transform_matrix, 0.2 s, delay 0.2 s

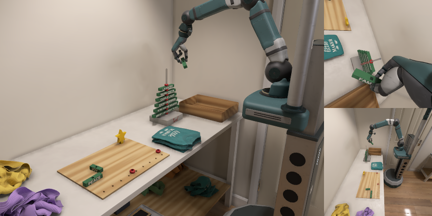R 594 -22 1120, -27 -31 -91, 84 39 -38, 7, tips 16 31 124, 16 61 125, 7 45 62. Base. Camera -277 1249 1371, 59 -73 -33, -78 -63 0
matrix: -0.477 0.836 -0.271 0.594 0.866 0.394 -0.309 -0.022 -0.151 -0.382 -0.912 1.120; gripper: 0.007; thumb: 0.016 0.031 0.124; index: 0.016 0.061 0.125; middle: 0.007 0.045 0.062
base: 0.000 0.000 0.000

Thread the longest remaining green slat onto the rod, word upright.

matrix: 0.012 0.997 -0.080 0.647 1.000 -0.012 0.002 0.007 0.001 -0.080 -0.997 1.106; gripper: 0.000; thumb: 0.016 0.040 0.121; index: 0.017 0.052 0.122
